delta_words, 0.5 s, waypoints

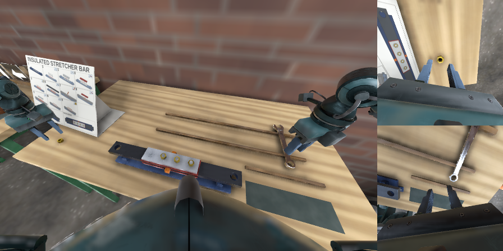R 330 331 220, 0 100 0, 97 0 25, 34. L -575 407 344, 0 100 0, -64 0 -77, 38. Base. Head 0 46. Camera 458, 0 72 70, 100 0 0

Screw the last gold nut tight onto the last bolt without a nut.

R right 0 L right 1 down 37 near 1 cw 1 B500500500
